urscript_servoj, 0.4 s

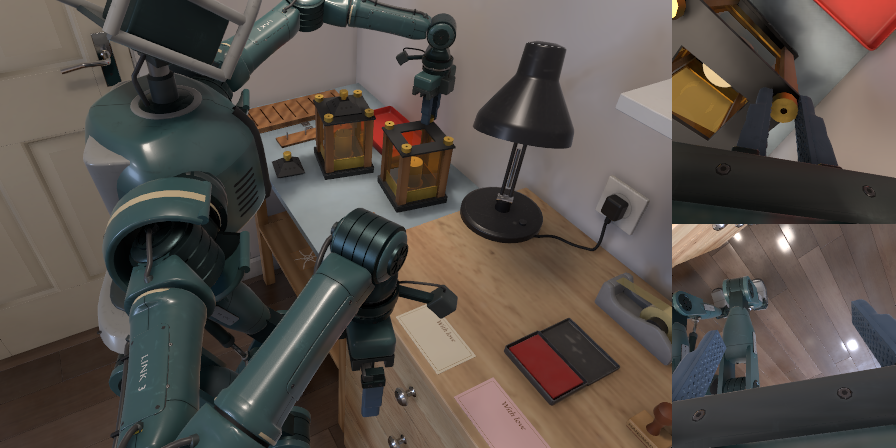R joints 113 91 -87 135 -72 109 -134, 269 -349 1033, 0 -1 -100, 0 -100 1, 110. L joints 112 45 -122 69 110 -82 151, 555 360 961, -1 0 -100, 74 67 -1, 21. Torso joints 359. Base. Camera 191 -708 1597, 9 74 -67, 99 -13 0
servoj([1.9753, 1.5927, -1.5230, 2.3513, -1.2485, 1.8998, -2.3319]) # right
rq_move(0) # right
servoj([1.9485, 0.7848, -2.1242, 1.2085, 1.9235, -1.4228, 2.6308]) # left
rq_move(206) # left
set_torso([0.359])
set_base([0.000, 0.000, 0.0000])

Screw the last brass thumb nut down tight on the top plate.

servoj([1.9751, 1.5931, -1.5232, 2.3524, -1.2488, 1.8993, -2.3314]) # right
servoj([1.9115, 0.8020, -2.0540, 1.2066, 1.8814, -1.4524, 1.7016]) # left
rq_move(216) # left
set_base([0.000, 0.000, -0.0002])
